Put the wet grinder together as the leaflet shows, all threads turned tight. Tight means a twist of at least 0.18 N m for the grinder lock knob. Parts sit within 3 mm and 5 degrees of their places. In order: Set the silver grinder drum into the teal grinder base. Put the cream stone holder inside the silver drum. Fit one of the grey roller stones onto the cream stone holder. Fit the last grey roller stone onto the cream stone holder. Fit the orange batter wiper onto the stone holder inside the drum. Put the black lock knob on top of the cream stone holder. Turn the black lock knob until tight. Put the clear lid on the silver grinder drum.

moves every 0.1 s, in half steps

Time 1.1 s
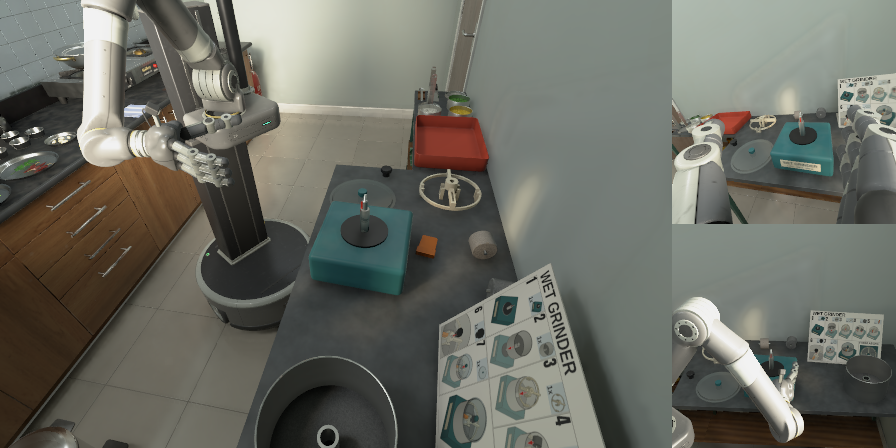C541 R442592426600507505503522403152t500408676i530590678m500590678r470590678e395508478

Rt500501500i500499500m500499500r500499500
R511500490506502503500t500509500i500491500m500491500r500491500
R527500476513504510500t500512500i500488500m500488500r500488500
R540502466520504515500t500511499i500489499m500489499r500489499
R547502461527508519500t500508499i500490499m500490499r500490499
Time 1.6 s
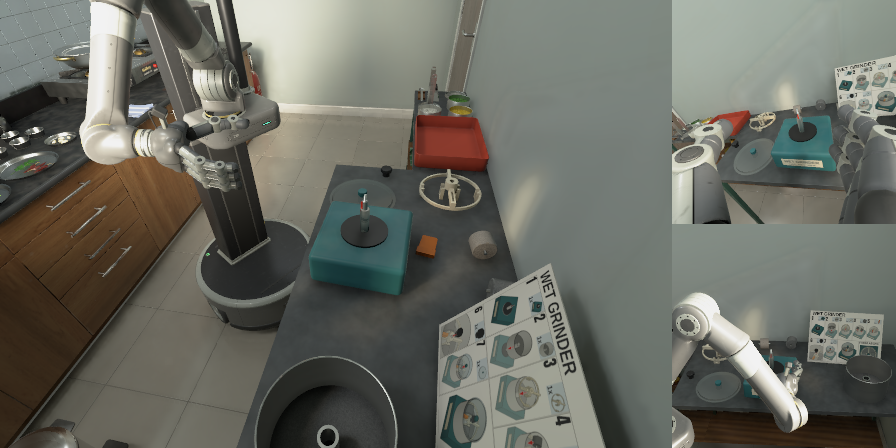C541 R448593420599515504499535406134t500420676i530577678m500577678r470577678e400508478

R547500459527510521500t500507500i500489500m500489500r500489500
R543498462527510521500t500507500i500488500m500488500r500488500
R541500462527512521500t500507500i500488500m500488500r500488500
R542500464525514521500t500507500i500488500m500488500r500488500
R540500466525516519500t500508499i500488500m500488500r500488500
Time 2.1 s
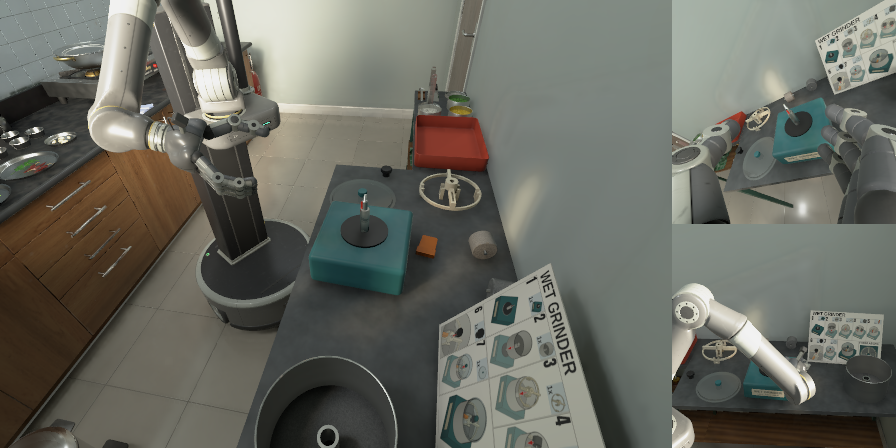C541 R461593410594533500481556419107t500429676i530559678m500559678r470559678e412505481

R540500466525516519500t500508499i500488500m500488500r500488500
R538500467525516519500t500509499i500488500m500488500r500488500
R538500467525518519500t500510500i500488500m500488500r500488500
R538500469525518519500t500511500i500488500m500488500r500488500
R538500469524520517500t500512500i500488500m500488500r500488500
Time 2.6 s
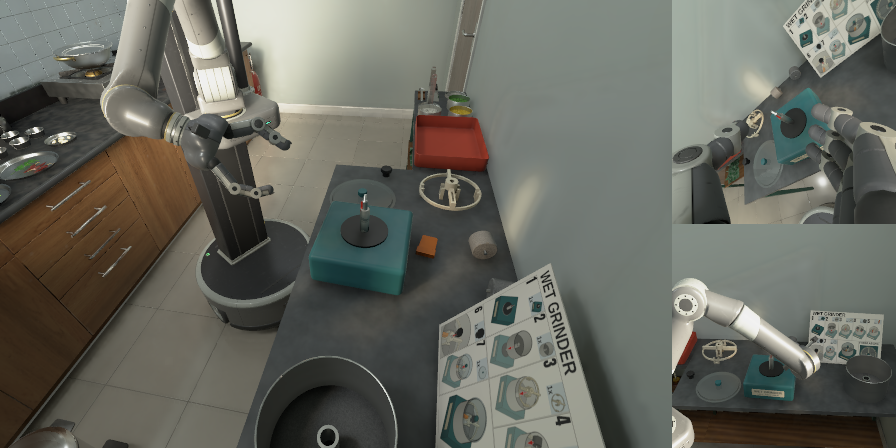C541 R471594400587549497459569440076t500443676i530542678m500542678r470542678e420505484

R536500467522520517500t500511500i500488500m500488500r500488500
R536500469522520517500t500512500i500488500m500488500r500488500
R538502469522522517500t500512500i500488500m500488500r500488500
R540502468520522517500t500512500i500490500m500490500r500490500
R538500467520524517500t500512500i500495500m500495500r500495500
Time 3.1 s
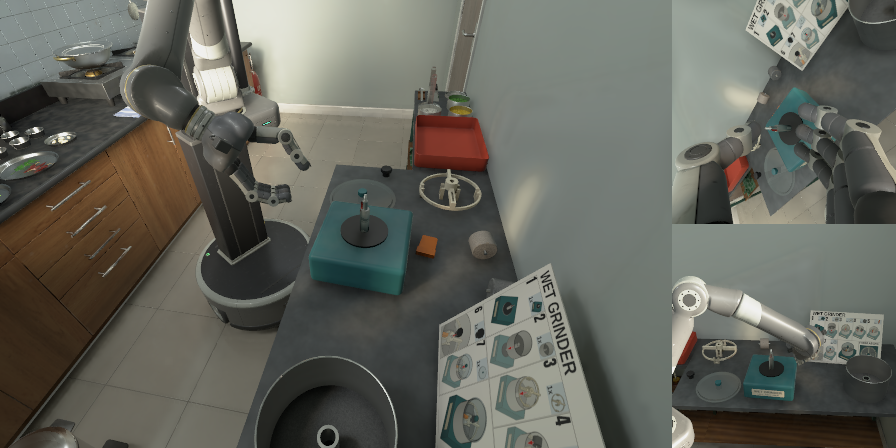C541 R482594391576564493438570466043t500459676i530525678m500525678r470525678e429506485

R538500467520524517500t500512500i500496500m500496500r500496500
R540502466518524518500t500512500i500498500m500498500r500498500
R542500466518526516500i500499500m500499500r500499500
R544502466518528516500t500506498i500496499m500496499r500496499
R545502462516528516500t500503500i500499500m500499500r500499500
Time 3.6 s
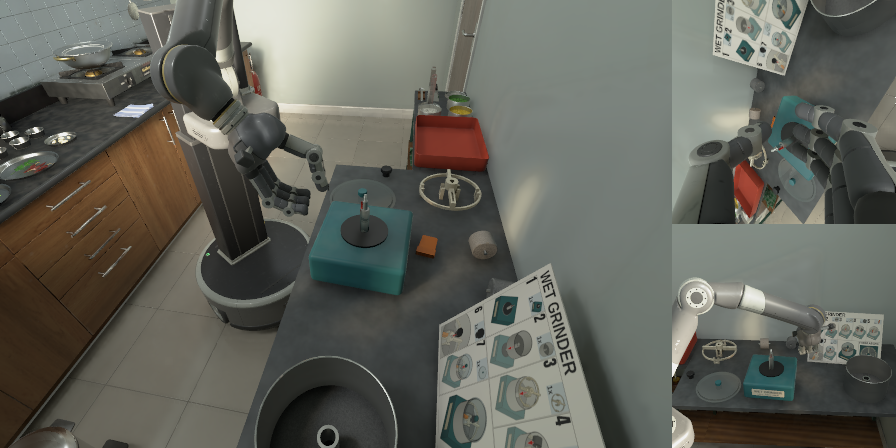C541 R493595381563577490422563497026t500472675i530522678m500522678r470522678e440511482

R547502459514526514500t500505499i500497499m500498499r500498499
R547502459514528514500t500511497i500495498m500495498r500495498
R544502464512526513500t500501500i500501500m500501500r500501500
R538502471510520511500t500505499i500498500m500498500r500498500
R524500481505512505500t500497502i500504501m500504501r500504501
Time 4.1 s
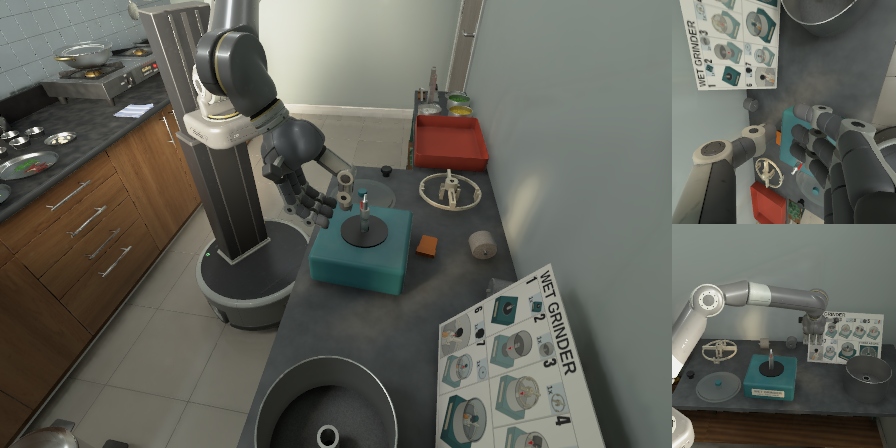C541 R504596371550586487417551521018t500478674i530519677m500520677r470520677e452521477

R507500491500506502500i500503501m500503501r500503501
hold
R500498502
hold
hold
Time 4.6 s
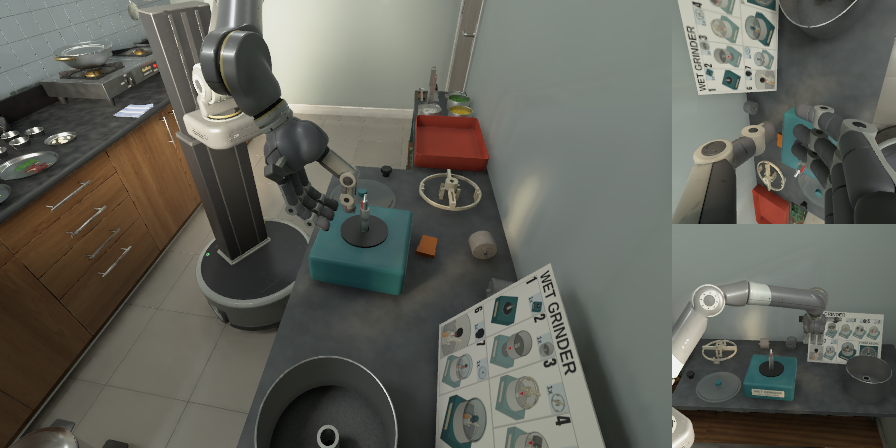C541 R505596371549586486417551522023t500476676i530522678m500522678r470522678e454522477

B500500499
B500500492
B500500480
R496500499 B500500466
B500500454
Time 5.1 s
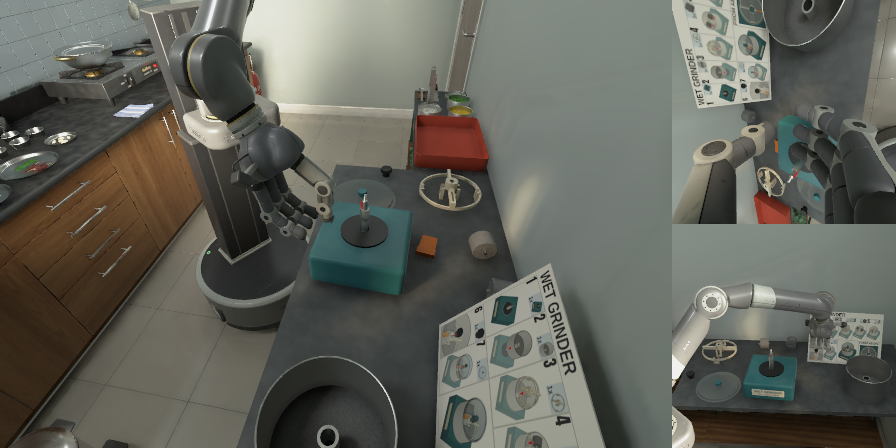C541 R491596363548586482419551529023t500476676i530522678m500522678r470522678e450522474

R496500499 B500500445
B500500437
R498500498 B500500431
B500500428
B500500427
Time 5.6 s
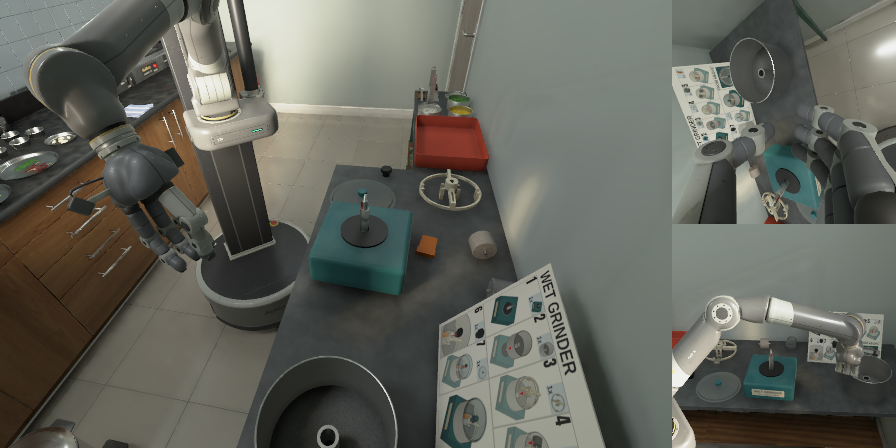C541 R442596345542586471429551548023t500476676i530522678m500522678r470522678e431522463

B500500429
B500500433
B500500440
B500500449
R502498502 B500500459
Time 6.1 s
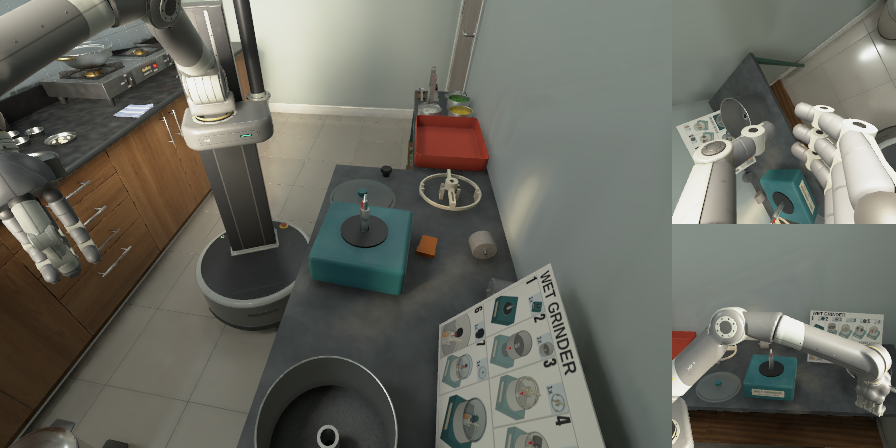C541 R395596340534586462442551564023t500476676i530522678m500522678r470522678e411522457

B500500471
R504500499500500500500 B500500484
R506500499 B503500499
B512500516
B526501533
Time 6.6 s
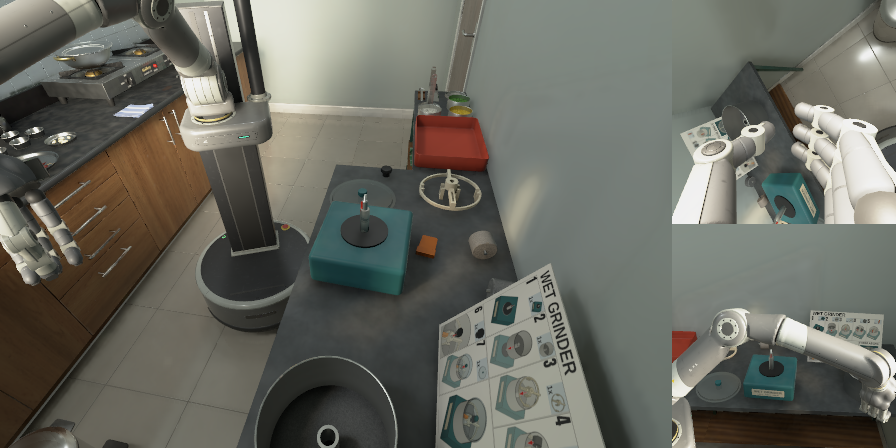C541 R394595337534585461443552564023t500476676i530522678m500523678r470523678e408522454

R505504495 B538502547
R507504495 B547502557
B551503561
R500498502 B551503563
R504502501 B547503557
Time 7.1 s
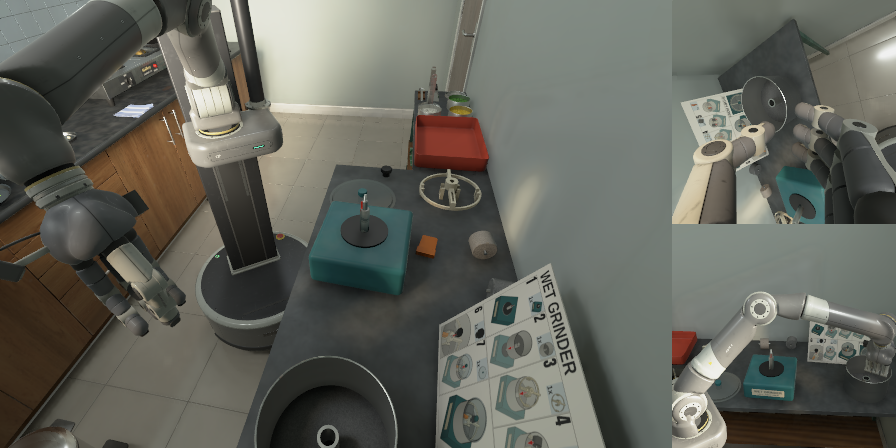C541 R449596316542586470430551549023t500476676i530522678m500523678r470523678e434522435

B539502547
R496498501 B527501532
B513501515
R490496501
hold
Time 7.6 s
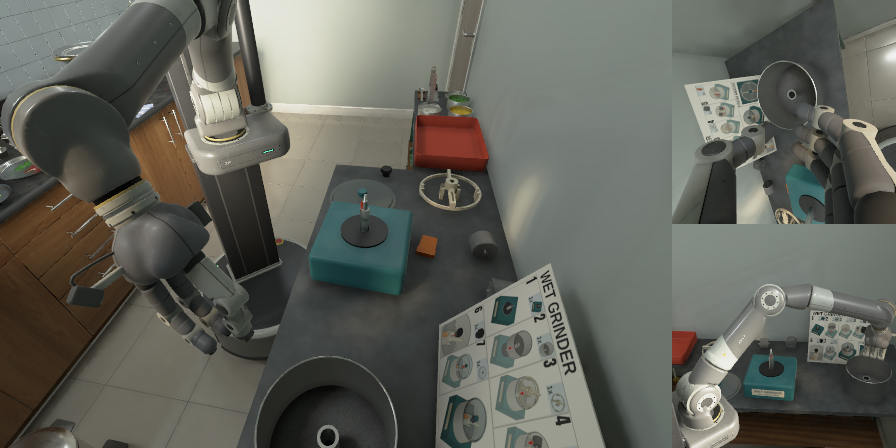C541 R469596311544586474426551544023t500476676i530522678m500523678r470523678e448522426

hold
R504502499
hold
hold
hold
hold
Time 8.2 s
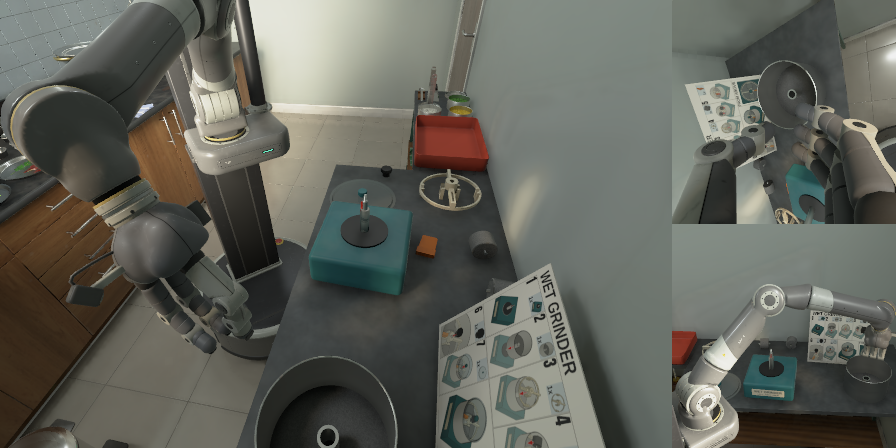C541 R469596311544586474426551544023t500476676i530522678m500523678r470523678e448522427

R504528501
R506558501
R510580501
R510588501500498500500
R510590503
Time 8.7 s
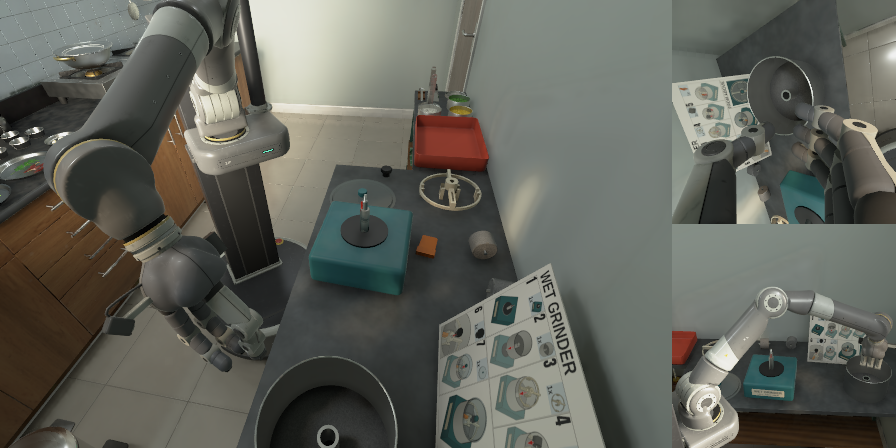C541 R471612311545586474426551543023t500476676i530522678m500523678r470523678e450526424

R508590503
R508588503
R506584501500498500500
R502572502
R500554500
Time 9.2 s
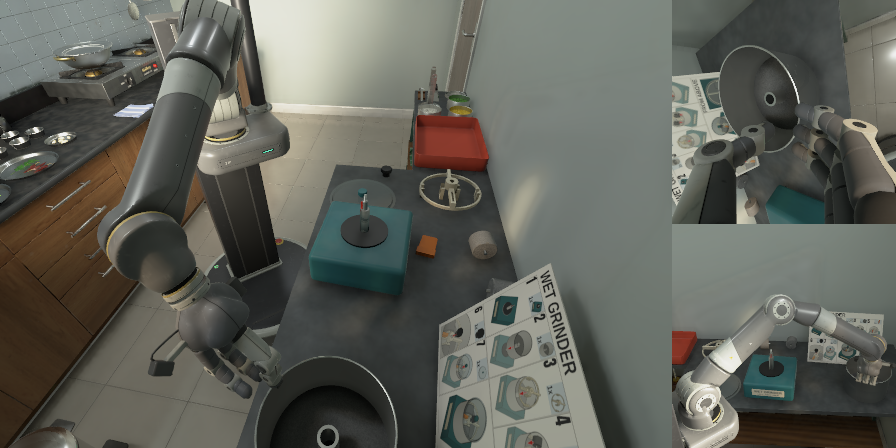C541 R473636312545586475425551542023t500476676i530522678m500523678r470523678e452534418

R502526502
R502506502
hold
hold
R498524498
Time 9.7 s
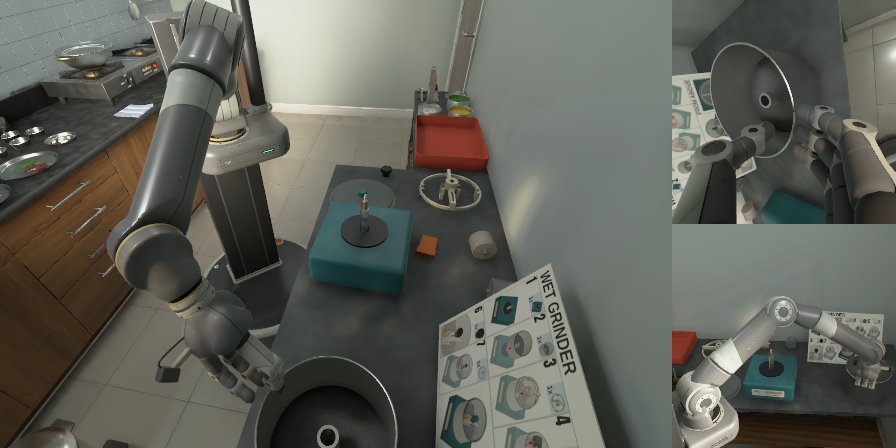C541 R473639312545586475425552542023t500476676i530522678m500523678r470523678e452535417

R498548498
R498560498
R500558500
R500560502
R500560500
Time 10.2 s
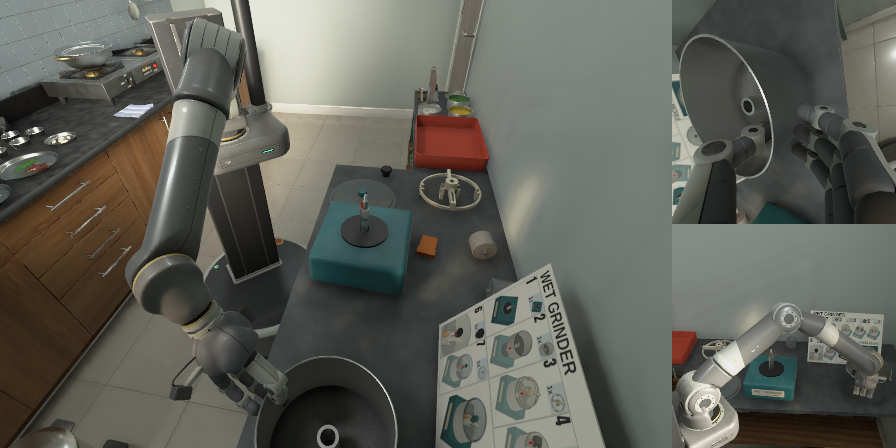C541 R473655312545586475425551542023t500476676i530522678m500523678r470523678e452543412

R500552500
R500540500
R498520500
hold
hold
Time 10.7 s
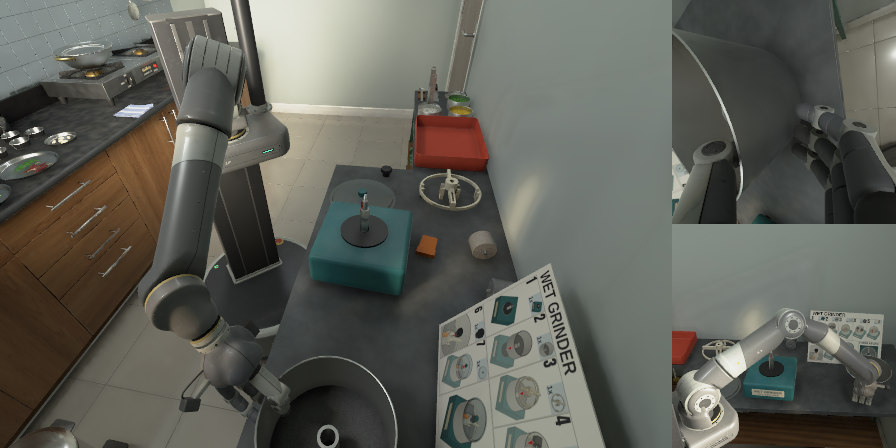C541 R473664312545586475425551542023t500476676i530522678m500523678r470523678e451547409

Rt500504500i500496500m500496500r500496500
R502500500i500495500m500495500r500495500
Rt500505500i500495500m500495500r500495500
Rt500505500i500495500m500495500r500495500
Rt500505500i500495500m500495500r500495500
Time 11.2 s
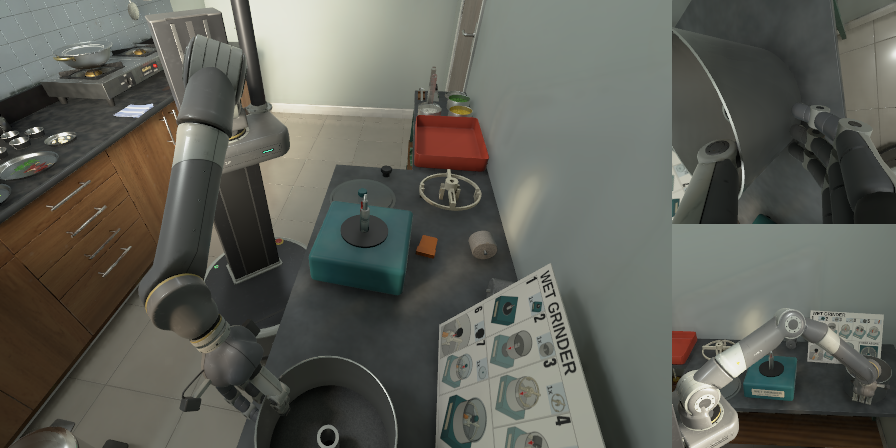C541 R473664312545586475425551542014t500480676i530517678m500517678r470517678e452547409

Rt500499500i500495500m500495500r500495500
Ri500495500m500495500r500495500
Ri500495500m500495500r500495500
Ri500495500m500495500r500495500
Rt500501500i500498500m500499500r500498500
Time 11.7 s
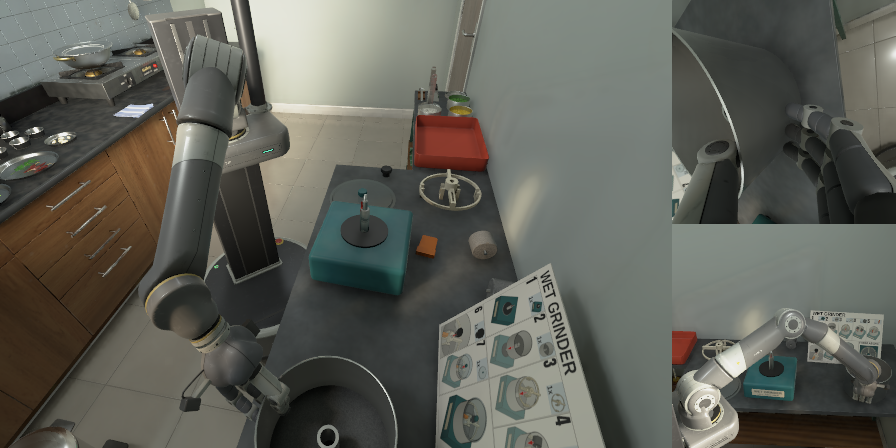C541 R473664312545586475425551542009t500479676i530509678m500511679r470509678e452547409

Rt500511496i500496498m500495498r500496498
Rt500520491i500492495m500490495r500492495
Rt500526487i500488494m500486493r500488494
Rt500523489m500485493
Rm500484493r500489495
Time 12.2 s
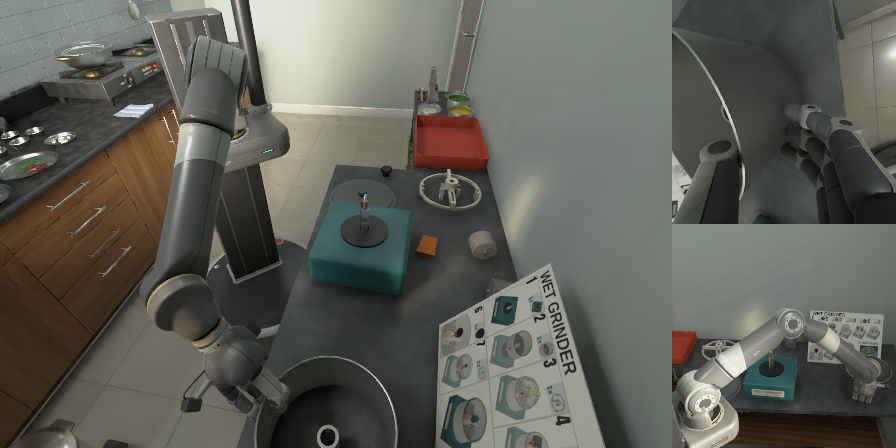C541 R473664312544587476425550543003t500485674i530507676m500511678r470507676e452548409

hold
Ri500489495
R498494500t500521490
R498470502
R499442506497498496500e498464518
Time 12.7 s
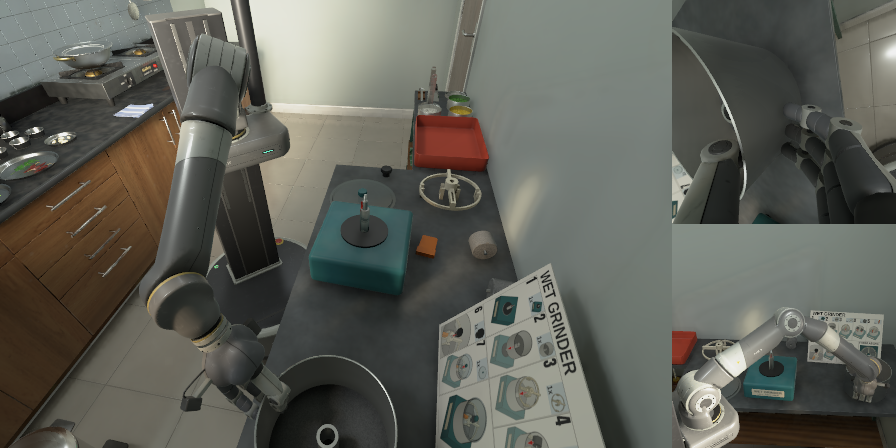C541 R473662312543587477424549543003t500485674i530507677m500511678r470507677e453547410

R503414522496488497500e496446531
R512404543496480497500
R516392560497474492500t500523488m500484493
R517396568497470490500
R517404570497468490500
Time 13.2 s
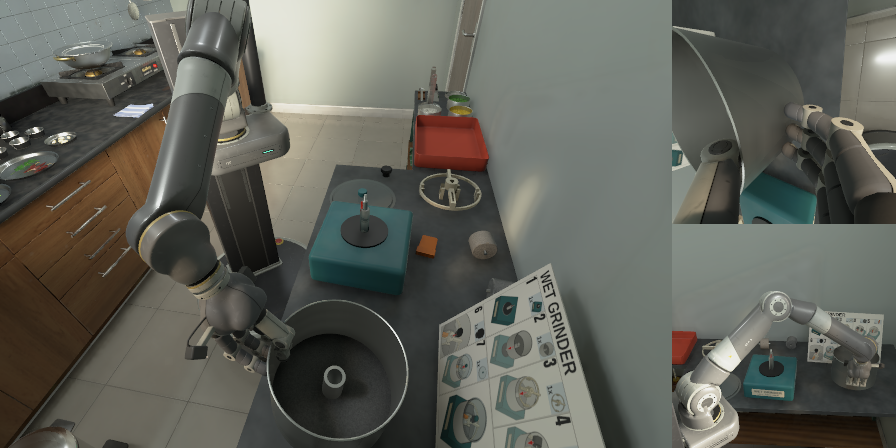C541 R476639327541590487414543527005t500484675i530509677m500512678r470508677e454531421

R520412572497468490500
R522414574498466488500
R520414576498466486500
R518414576498466484500
R518416576500466484500
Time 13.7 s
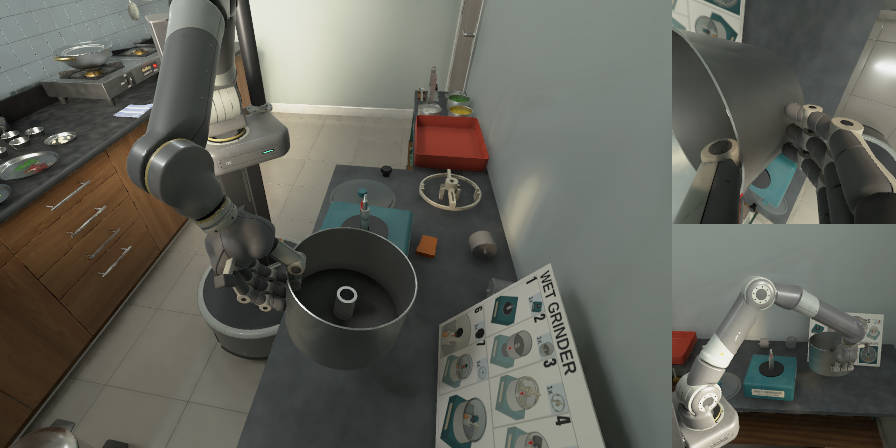C541 R481619347542591500409542499005t500484675i530508677m500512678r470509677e450516435

R520416578502468484500
R520416576502470484500
R517422568502474484500
R516430560504478483500
R512442549504484483500
